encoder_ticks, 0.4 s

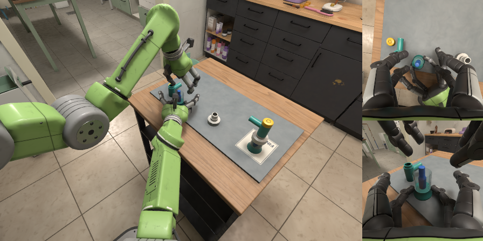R joints -48 21 -3 65 -50 -7 145, 557 297 46, 72 67 -21, 68 -73 -1, 126, tips 18 -75 147, 18 72 147, -18 26 150, -18 -27 150. L joints 10 -5 52 75 43 -125 133, 575 289 119, 35 7 -93, 18 -98 -1, 59, tips 18 37 147, 18 -37 147, -18 -38 146, -18 37 146. Torso joints 740. Base. Camera 211 -125 528, 43 51 -75, 76 -65 0
1504,2283,2008,2783,1476,1967,3699,126,18,-75,147,18,72,147,-18,26,150,-18,-27,150,2160,1990,2635,2897,2535,630,3566,59,18,37,147,18,-37,147,-18,-38,146,-18,37,146,740,0,0,2048

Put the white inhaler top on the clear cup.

1504,2284,2007,2782,1474,1968,3700,126,18,-75,147,18,72,147,-18,21,149,-18,-21,149,2050,2030,2641,2852,2563,584,3430,59,18,37,147,18,-37,147,-18,-37,147,-18,37,146,740,0,0,2048
